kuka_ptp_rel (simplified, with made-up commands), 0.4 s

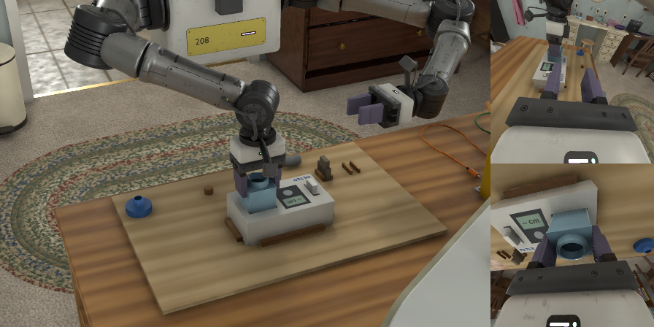R joints 105 26 -116 88 105 -71 56, 580 -130 114, 0 0 -100, 0 -100 0, 57. L joints 78 53 -92 101 3 42 -106, 520 124 194, 1 -100 1, -100 -1 0, 36. Torso joints 449. Base. Camera 1638 -592 883, -78 32 -53, 38 92 0

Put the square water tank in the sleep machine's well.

R: PTP_REL {A1 -0.70, A2 -0.47, A3 -0.57, A4 -0.49, A5 -0.18, A6 0.42, A7 -0.04}
R: GRIP(52.5)
L: PTP_REL {A1 -0.06, A2 -0.02, A3 0.00, A4 -0.03, A5 0.00, A6 0.01, A7 -0.06}
